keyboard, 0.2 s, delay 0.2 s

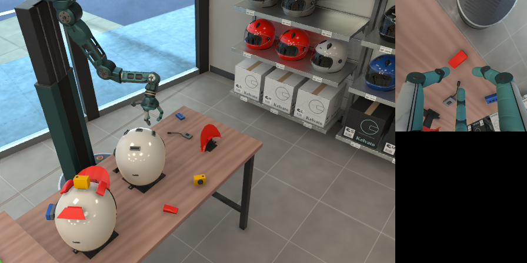R -278 1313 1757, 1 100 1, 36 -1 93, 51, tips 0 -34 152, 29 17 152, -29 17 152. Base. Camera 1424, -1 62 78, 100 1 0

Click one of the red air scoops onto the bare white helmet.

> a6 f20 q5
